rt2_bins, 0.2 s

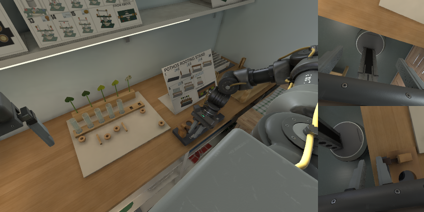R 318 -442 1001, 4 54 -84, 100 -7 0, 22. L 379 75 1349, 0 0 -100, 0 -100 0, 110. Base. Head -40 46. Camera 111 -52 1615, 53 -45 -72, -64 -77 0

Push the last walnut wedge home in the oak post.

0 136 128 128 128 128 128 204 128 128 128 128 128 128 0 128 128 128 128 128
